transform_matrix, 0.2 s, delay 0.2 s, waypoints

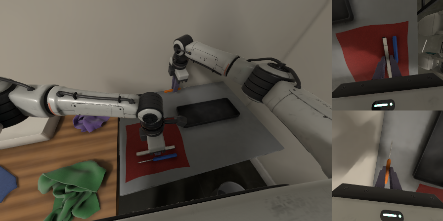R 666 -143 863, 21 4 -98, -97 -15 -21, 13. L 343 -5 825, 0 0 -100, -100 -5 0, 18. Base. Head -9 50. Camera 146 -12 1303, 64 -10 -77, -16 -99 0
right matrix: 0.157 -0.965 0.208 0.666 -0.988 -0.153 0.036 -0.143 -0.003 -0.211 -0.978 0.863; gripper: 0.013
left matrix: 0.052 -0.999 -0.003 0.343 -0.999 -0.052 -0.002 -0.005 0.002 0.004 -1.000 0.825; gripper: 0.018
base: 0.000 0.000 0.000
head: -0.157 0.871

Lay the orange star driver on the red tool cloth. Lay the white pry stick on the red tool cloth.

right matrix: 0.157 -0.966 0.203 0.666 -0.988 -0.153 0.036 -0.143 -0.004 -0.206 -0.979 0.863; gripper: 0.000
left matrix: 0.223 -0.975 -0.002 0.342 -0.975 -0.223 -0.004 0.010 0.003 0.003 -1.000 0.870
base: 0.000 0.000 0.001
